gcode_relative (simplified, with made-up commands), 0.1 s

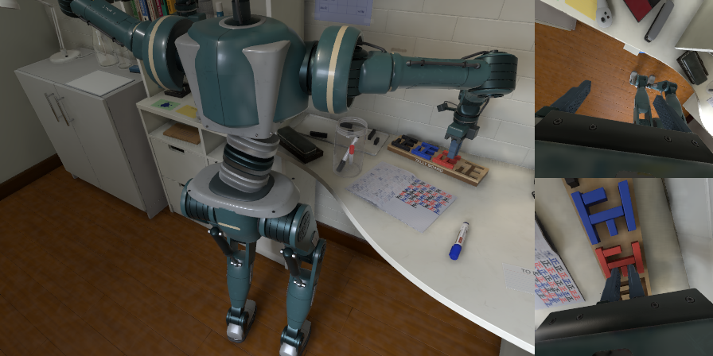R 415 -535 58, 1 0 -100, 91 -42 1, 14. L 313 337 355, 0 0 -100, 0 -100 0, 110. Base. Camera -684 -364 756, 71 33 -63, 38 -92 -5

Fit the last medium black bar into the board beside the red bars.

T1 G91 G1 X7.3 Y19.0 Z2.7 A0.7 B-0.6 C-3.7 S54.4
